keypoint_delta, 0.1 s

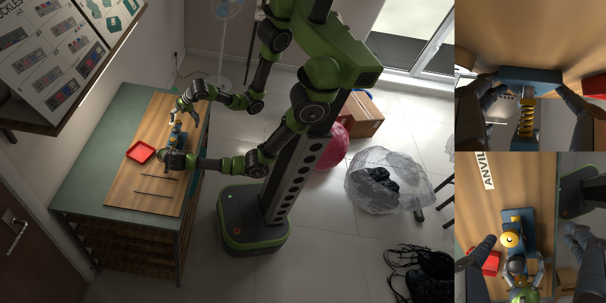R -98 1064 1066, 1 100 0, 99 -1 -13, 111, tips 0 -65 145, 12 63 147, -12 63 147. L -149 1166 941, 11 69 71, -99 2 14, 80, tips 0 49 145, 12 -51 146, -12 -45 146. Base. Camera 2082, 9 76 64, 99 -11 0

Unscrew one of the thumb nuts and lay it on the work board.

R496500501505499499496500500t500505500i500496500m500496500 L502503500512500497483503501t500458490i500538494m500532494 B500500500
